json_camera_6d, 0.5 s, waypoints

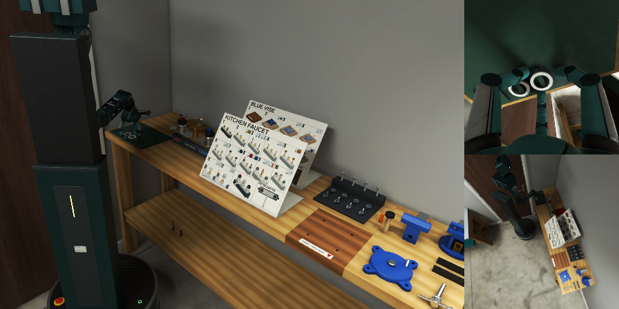R -524 -98 1826, -5 89 46, -9 45 -89, 50, tips 0 -33 153, 29 16 152, -29 17 153. Base. Camera 791, 5 -89 -45
{"arm": {"position": [-0.524, -0.098, 1.826], "rotation": [0.994, 0.090, -0.059, -0.093, 0.450, -0.888], "gripper": 0.050, "thumb": [0.000, -0.033, 0.153], "index": [0.029, 0.016, 0.152], "middle": [-0.029, 0.017, 0.153]}, "base": [0.000, 0.000, 0.000]}

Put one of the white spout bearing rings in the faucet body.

{"arm": {"position": [-0.523, -0.098, 1.826], "rotation": [0.994, 0.089, -0.059, -0.093, 0.451, -0.888], "gripper": 0.037, "thumb": [0.000, -0.023, 0.152], "index": [0.022, 0.013, 0.152], "middle": [-0.026, 0.015, 0.153]}, "base": [0.000, 0.000, 0.000]}
